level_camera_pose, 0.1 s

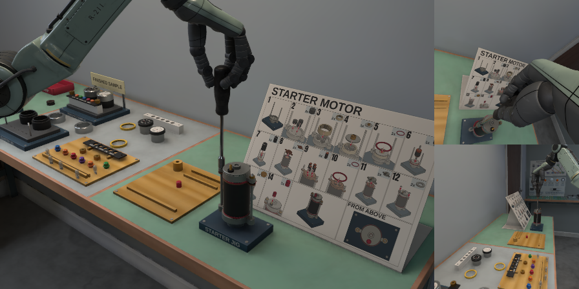R -6 250 834, -1 100 1, 95 1 33, 16, tips 19 47 149, 28 76 151, 5 89 151, -16 64 143. Base. Camera 580, 0 42 91, 100 1 0
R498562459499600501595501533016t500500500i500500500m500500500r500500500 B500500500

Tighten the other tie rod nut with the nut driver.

R500562460500600500600500494001t500510497i500499500m500492498
